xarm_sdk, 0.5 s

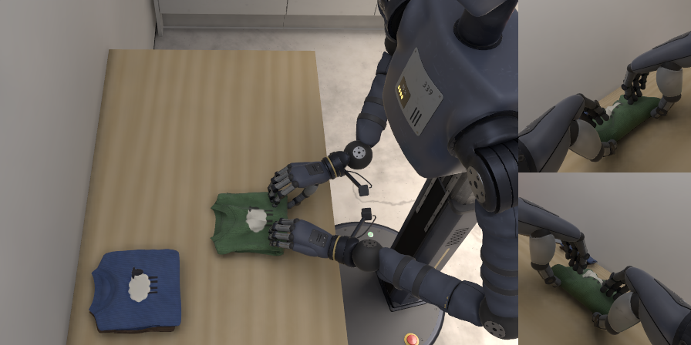R 316 -82 32, 60 15 -78, 79 0 61, 38, tips 15 21 124, 21 73 126, 4 73 126, -13 73 122, -28 75 109. L 338 6 36, 46 -42 -78, -69 39 -61, 36, tips 15 -21 125, 21 -72 126, 4 -72 125, -13 -73 121, -27 -75 109. Base. Camera 609 610 1327, -17 -52 -84, -97 24 4
right.set_servo_cartesian([315.5, -82.2, 31.9, 142.1, -6.8, 95.6])
right.set_gripper_position(332)
right.move_thumb(15.3, 20.8, 124.4)
right.move_index(20.9, 73.3, 125.5)
right.move_middle(4.2, 73.3, 125.5)
right.move_ring(-12.5, 72.9, 121.9)
right.move_little(-27.8, 75.0, 109.4)
left.set_servo_cartesian([338.2, 5.7, 36.2, -142.0, -6.4, -124.4])
left.set_gripper_position(321)
left.move_thumb(14.9, -21.1, 124.5)
left.move_index(20.9, -72.4, 125.5)
left.move_middle(4.0, -72.1, 125.3)
left.move_ring(-12.5, -72.5, 121.4)
left.move_little(-27.3, -74.9, 109.4)
base.move(0.0, 0.0, 0.0)

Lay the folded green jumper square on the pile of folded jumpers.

right.set_servo_cartesian([320.5, -83.1, 28.2, 142.1, -6.7, 95.5])
right.set_gripper_position(206)
right.move_thumb(16.2, 34.6, 122.2)
right.move_index(20.9, 65.3, 124.4)
right.move_middle(4.2, 68.6, 124.4)
right.move_ring(-12.5, 65.9, 121.9)
right.move_little(-27.8, 67.2, 109.4)
left.set_servo_cartesian([344.0, 5.0, 31.4, -142.0, -6.8, -123.9])
left.set_gripper_position(230)
left.move_thumb(15.0, -24.2, 124.5)
left.move_index(20.9, -69.4, 124.6)
left.move_middle(4.0, -68.7, 125.2)
left.move_ring(-12.5, -70.5, 121.5)
left.move_little(-27.3, -72.5, 109.4)
